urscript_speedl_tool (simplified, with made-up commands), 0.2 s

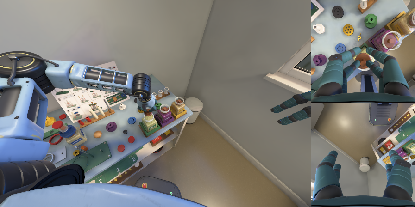R 388 223 136, 0 100 0, -98 0 21, 112, tips 19 -66 131, 19 66 131, -19 66 131, -19 -66 131. L -41 452 354, 4 95 31, 99 0 -12, 10, tips 19 13 131, 19 -13 131, -19 -14 131, -19 14 131. Base. Head 12 50. Camera 636, 0 77 64, 100 0 0

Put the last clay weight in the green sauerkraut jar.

right: speedl(in_tool([0.000, 0.000, 0.000, 0.00, 0.00, 0.00]), a=5)
right: rq_move(0)
right: set_thumb([0.000, 0.000, 0.000])
right: set_index([0.000, 0.000, 0.000])
right: set_middle([0.000, 0.000, 0.000])
right: set_ring([0.000, 0.000, 0.000])
left: speedl(in_tool([-0.029, 0.003, 0.039, 0.00, 0.00, 0.00]), a=5)
left: rq_move(231)
left: set_thumb([0.000, 0.000, 0.000])
left: set_index([0.000, 0.000, 0.000])
left: set_middle([0.000, 0.000, 0.000])
left: set_ring([0.000, 0.000, 0.000])
set_base([0.000, 0.000, 0.00])
set_head([0.00, 0.00])
